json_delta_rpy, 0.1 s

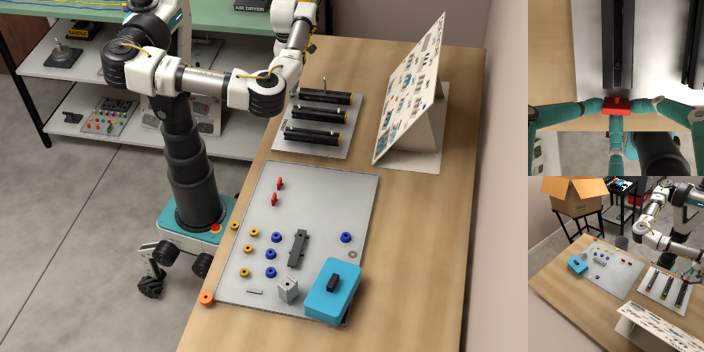R 313 214 39, 0 0 -100, -37 -93 0, 15, tips 0 -21 200, 17 12 200, 0 0 196. Base. Camera 1021 -1274 1375, -34 60 -72, 91 40 -9

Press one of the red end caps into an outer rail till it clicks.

{"arm": {"grip": 0.00}}
